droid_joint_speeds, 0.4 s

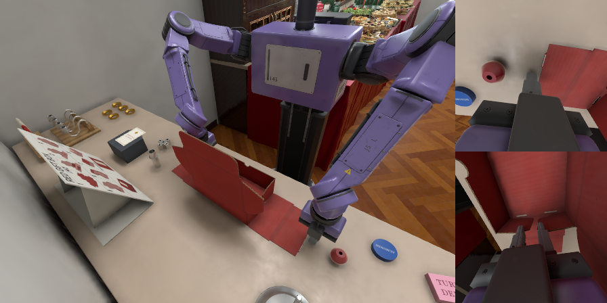R joints 117 20 43 93 -34 -72 -19, 487 -115 859, -14 0 -99, 99 -3 -14, 28. L joints 127 23 10 99 -30 -40 31, 501 295 799, 0 0 -100, -3 -100 0, 0. Torso joints 715. Base. Camera 835 313 1393, -55 -51 -67, -62 78 -9

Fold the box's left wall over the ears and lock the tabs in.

[0.08, 0.02, -0.04, 0.14, -0.19, 0.19, 0.06, 0.66, -0.04, -0.08, 0.02, -0.02, 0.03, 0.02, 0.06, 1.00, 0.000, 0.000, 0.000, 0.000]
